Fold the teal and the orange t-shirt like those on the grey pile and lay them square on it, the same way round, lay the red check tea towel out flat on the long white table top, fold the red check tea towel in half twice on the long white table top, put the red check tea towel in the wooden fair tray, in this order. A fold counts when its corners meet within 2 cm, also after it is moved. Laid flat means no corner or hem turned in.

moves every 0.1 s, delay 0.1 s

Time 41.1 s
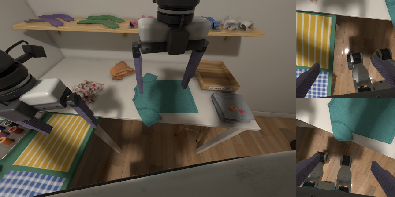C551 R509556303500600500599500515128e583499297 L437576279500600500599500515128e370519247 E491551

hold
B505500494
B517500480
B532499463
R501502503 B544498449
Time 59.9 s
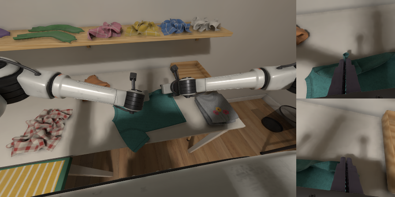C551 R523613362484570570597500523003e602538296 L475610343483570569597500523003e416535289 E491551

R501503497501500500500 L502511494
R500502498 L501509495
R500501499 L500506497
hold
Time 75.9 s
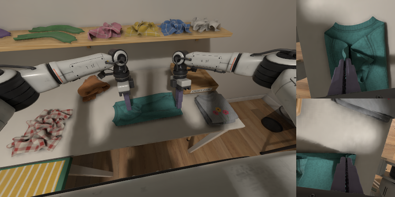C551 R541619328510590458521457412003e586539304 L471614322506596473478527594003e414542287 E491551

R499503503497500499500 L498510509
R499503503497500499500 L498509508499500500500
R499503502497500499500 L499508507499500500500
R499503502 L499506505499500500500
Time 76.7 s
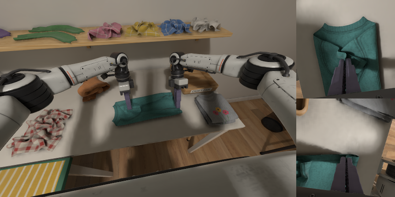C551 R541621329511587451520450416003e579542306 L470620327507595470478531593003e420545289 E491551

R499500505 L499500503499500499500
R498501510 L499500505498500499500
R498502511 L499501504498500500500
R498501509500500500509 L499501503498500500510
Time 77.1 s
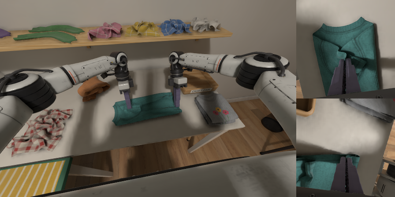C551 R540621332511587451520450416003e577543307 L470620328508594468478533592003e421546289 E491551

R499500504501500500500 L500500501499500500509
R500499501502500500517 L500499500500500500519
R500498500504500501500 L500498500
R500498500505500501519 L500498501502500500513
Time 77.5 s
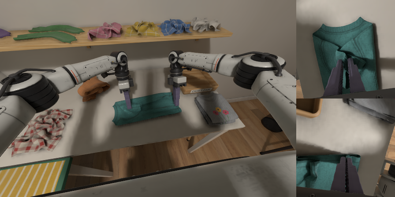C551 R540621334511588453520452415006e575543307 L470620329508594467478534592013e423546289 E491551

R499499504507500502500 L499497504503500501500
R498500509510500502500 L498497509504500501500
R497500512512500503500e515490496 L497497515505500501500
R496499514512500503504 L495497519507500501504
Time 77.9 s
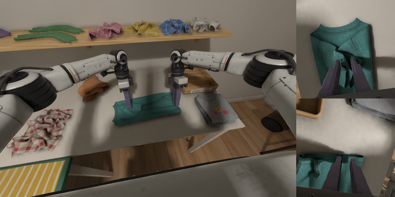C551 R539621336509593465521464409022e581540306 L469619331507596472478529593026e422545289 E491551

R496497516512500503500 L495495520507500502500
R496493515512500503504 L495492519507500502500
R498485512510500503500 L497485515507500502500
R498478508509499502500 L497480509507501501500
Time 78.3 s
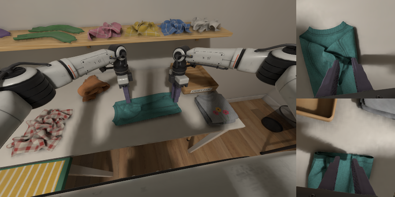C551 R537618342504598482523482404030e587536304 L467616340504598482477519596030e423542290 E491551

R496476502506495502500 L493480502506505501500
R493477497504491502505 L489483496504509500505
R490474495503487502500 L485482492504513500500
R489470494504484502503 L481479491505516500508
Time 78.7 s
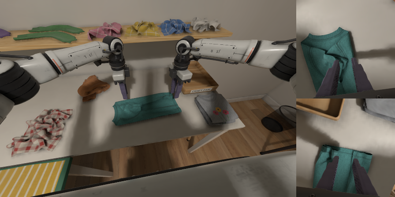C551 R535608343502600491532491406035e591531302 L463607340502599490487511599030e417537289 E491551

R488467493504483502500 L480478490505517500500
R488468493504483502500 L481478490505517500500
R490473495503485501500 L483481491504515500500
R492479496502488501500 L487485493503512500500
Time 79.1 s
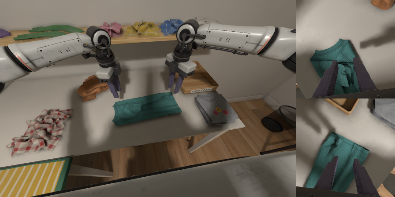C551 R530594340501600498555498417038e593526301 L455598336500600498512502599038e404531284 E491551

R495488497501493501500 L493492496
R499496499500498500503 L498498499500502500503
R500500500500500500500
hold
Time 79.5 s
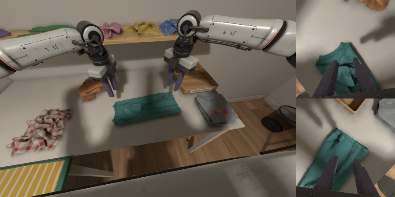C551 R528590339500600500562500422038e593523301 L452595334500600500520500598038e399529281 E491551

hold
hold
L500500500
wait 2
B501500495
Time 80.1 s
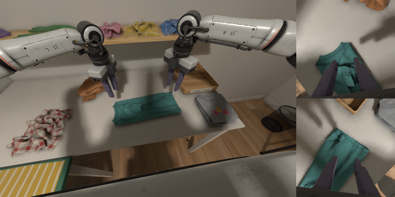C551 R528590339500600500562500422041e593523301 L453595334500600500520500598041e399529281 E491551

B507500482
R501500501 B515499464
L501501501 B521499450
R502501501 L502501501 B524499443
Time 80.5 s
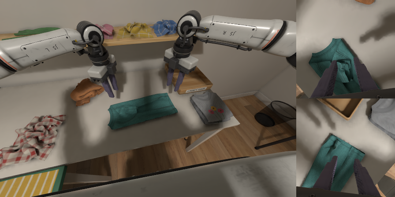C551 R529590340500600500562500422041e591523301 L453595334501600500520500598041e398529278 E491551

B523499445
B519499455
B512500471
hold
